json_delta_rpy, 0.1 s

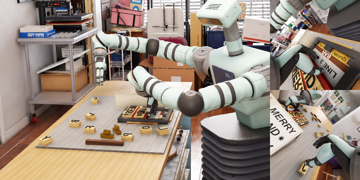R 580 -361 120, -1 0 -100, 43 90 0, 54, tips 13 6 105, 18 72 106, 4 72 105. L 440 -84 28, 0 -1 -100, 67 75 0, 40, tips 12 -13 104, 17 -65 105, 4 -66 105. Base. Camera 1063 1618 617, -30 -92 -26, -95 32 -3

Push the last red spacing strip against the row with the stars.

{"right": {"grip": 0.66}, "left": {"grip": 0.50, "thumb": {"thumb_x": 1.6, "thumb_y": -0.4, "thumb_z": 0.0}}}
